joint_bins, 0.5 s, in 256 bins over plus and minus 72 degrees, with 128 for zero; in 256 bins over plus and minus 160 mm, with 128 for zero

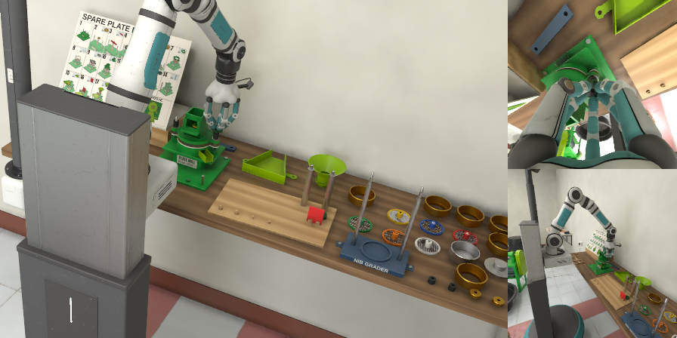R joints 10 20 112 4 48 165, 539 -67 170, 0 5 -100, -100 -4 -1, 17, tips 0 -17 147, 16 -2 147, 10 13 147, -8 15 148, -16 -6 147. Torso joints 703. Base. Camera -1106 -655 1119, 82 22 -53, 34 -93 13

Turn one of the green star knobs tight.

128 129 127 128 129 96 26 128 130 127 125 126 127 128 127 127 128 126 127 131 129 126 128 128 128 128
